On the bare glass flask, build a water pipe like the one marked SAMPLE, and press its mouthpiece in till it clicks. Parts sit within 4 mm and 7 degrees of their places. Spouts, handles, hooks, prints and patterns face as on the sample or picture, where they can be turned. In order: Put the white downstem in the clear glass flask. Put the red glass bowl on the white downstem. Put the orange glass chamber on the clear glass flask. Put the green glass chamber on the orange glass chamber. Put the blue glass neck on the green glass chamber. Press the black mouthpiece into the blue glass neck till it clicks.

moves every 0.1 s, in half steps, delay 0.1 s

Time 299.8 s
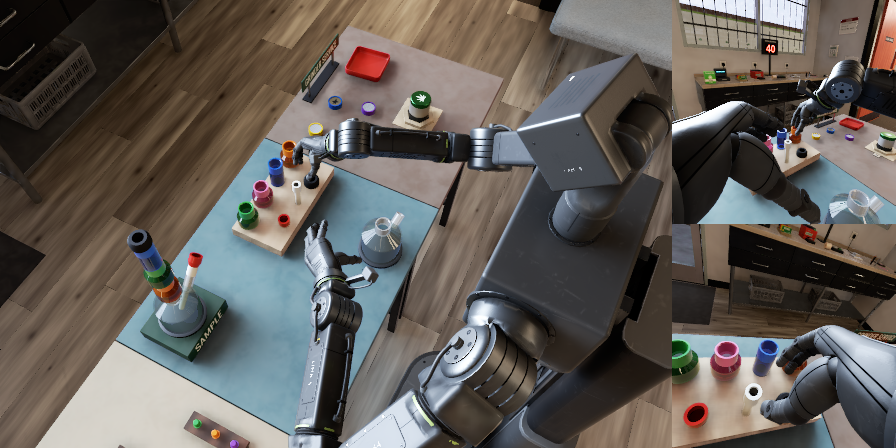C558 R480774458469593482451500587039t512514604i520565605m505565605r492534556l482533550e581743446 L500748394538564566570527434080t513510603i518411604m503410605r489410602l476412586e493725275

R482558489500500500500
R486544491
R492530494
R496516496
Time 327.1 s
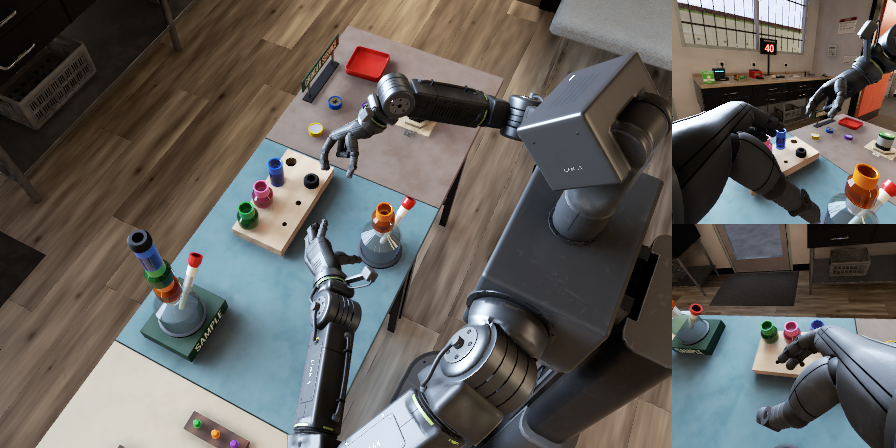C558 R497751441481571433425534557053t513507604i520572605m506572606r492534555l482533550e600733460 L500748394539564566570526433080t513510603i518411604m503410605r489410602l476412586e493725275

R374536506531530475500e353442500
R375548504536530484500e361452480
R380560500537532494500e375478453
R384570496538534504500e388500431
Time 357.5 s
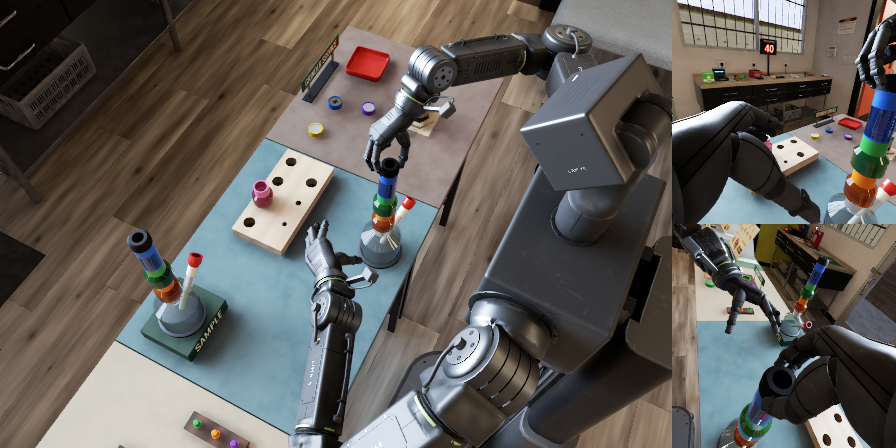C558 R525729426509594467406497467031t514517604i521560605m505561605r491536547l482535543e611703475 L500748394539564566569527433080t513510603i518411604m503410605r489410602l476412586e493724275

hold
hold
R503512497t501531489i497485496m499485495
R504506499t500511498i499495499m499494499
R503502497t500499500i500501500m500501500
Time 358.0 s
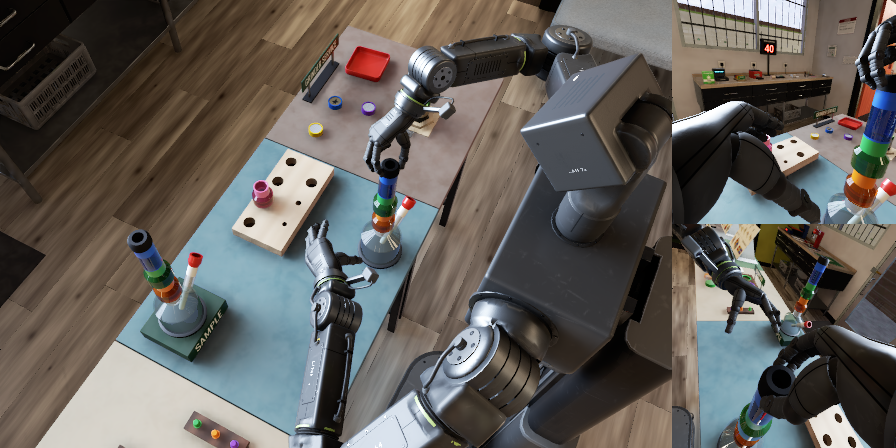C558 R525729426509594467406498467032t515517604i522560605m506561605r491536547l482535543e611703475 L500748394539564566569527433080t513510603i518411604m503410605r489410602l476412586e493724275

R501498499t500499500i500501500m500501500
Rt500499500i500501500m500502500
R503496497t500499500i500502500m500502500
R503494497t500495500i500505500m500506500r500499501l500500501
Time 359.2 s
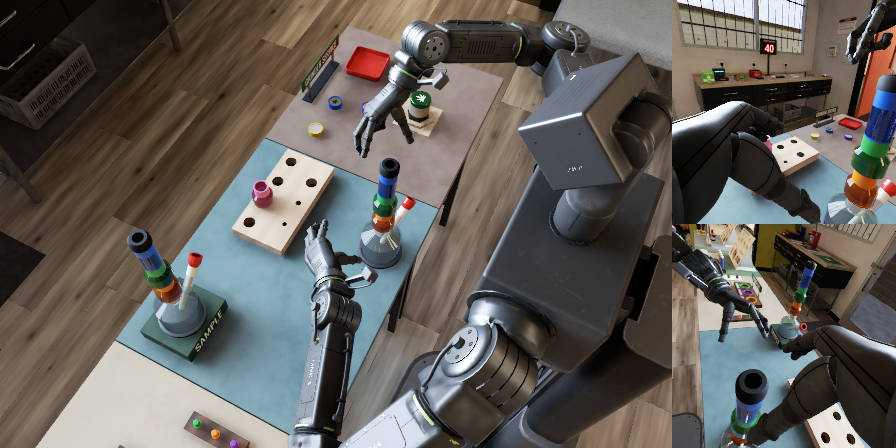C558 R523721433513590459405499467081t513490603i520589604m505589605r491534554l482533547e610701475 L500748394539564566569526433080t513510603i518411604m503410605r489410602l476412586e493724275

R479502572457504485500l500500501e473512500
R482504564463504485500l501500501e472504501
R484504557470504487500l501500501e470496503
R488502546476502492500l500500501e474496501
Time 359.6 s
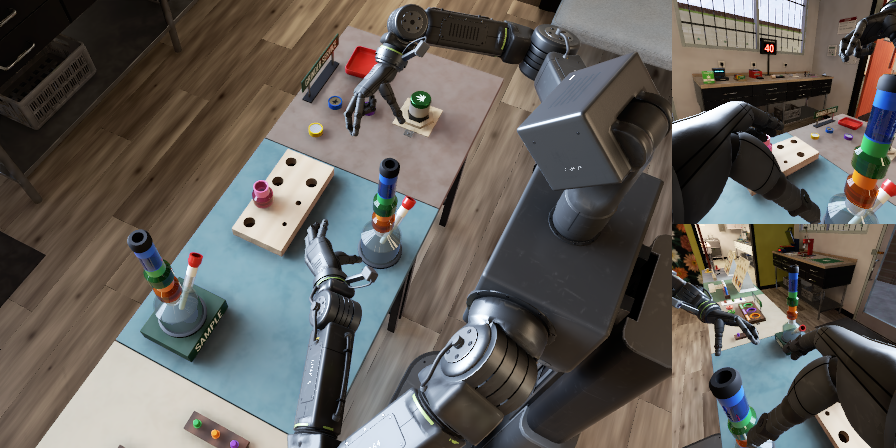C558 R519720446520574436405499470081t513489603i520589604m505590605r491534555l482533548e606703475 L500748394539564566570526433080t513510603i518411604m503410605r489410602l476412586e493725275

R490502536483502493500l500500501e477496502
R495500521l500500501
R498500510
R501500501500500500500
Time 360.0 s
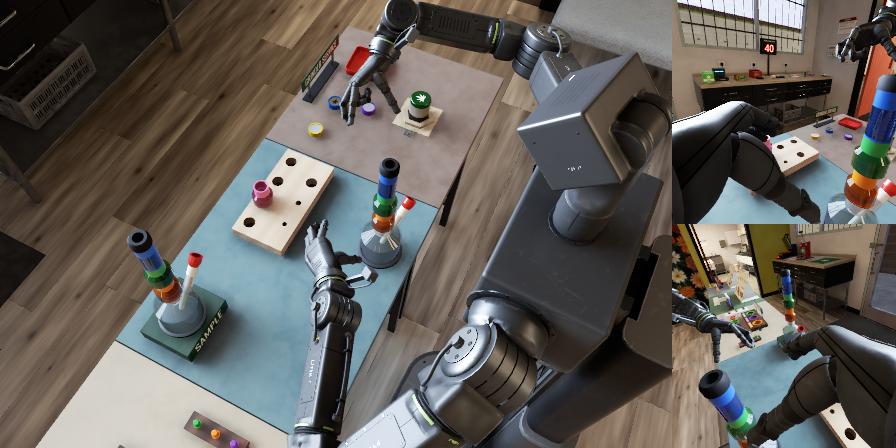C558 R517721452521567429404500471081t513490603i520589604m505590605r491534555l482533549e602702476 L500748394539564566569526433080t513510603i518411604m503410605r489410602l476412586e493725275

hold
hold
hold
R500498497
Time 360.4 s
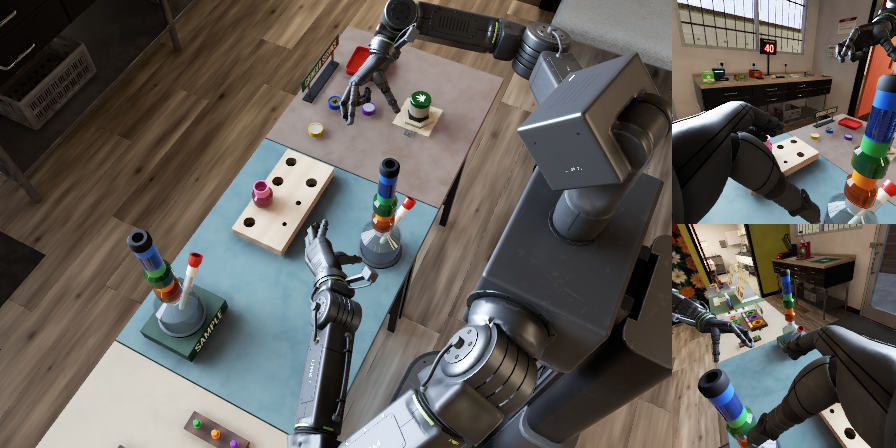C558 R517721453521567429404500471081t513490603i520589604m505590605r491534555l482533550e602702476 L500748394539564566569526433080t513510603i518411604m503410605r489410602l476412586e493725275

hold
hold
hold
hold
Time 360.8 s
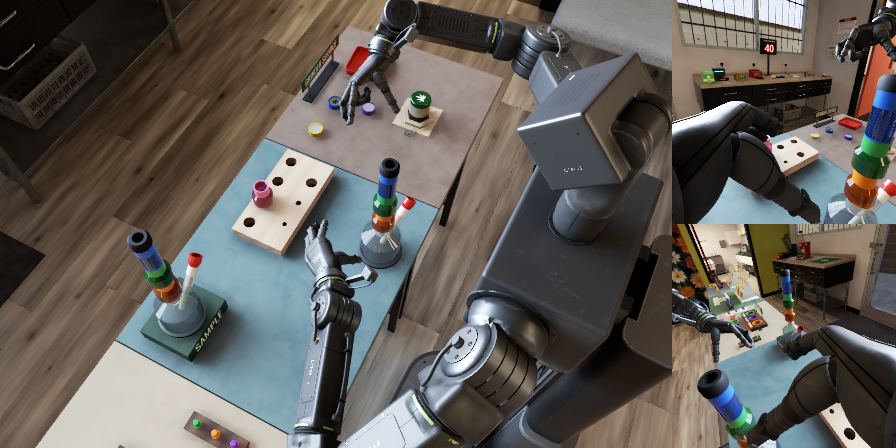C558 R517721453521567429404500471081t513490603i520589604m505590605r491534555l482533550e602702476 L500748394539564566569526433080t513510603i518411604m503410605r489410602l476412586e493725275

done
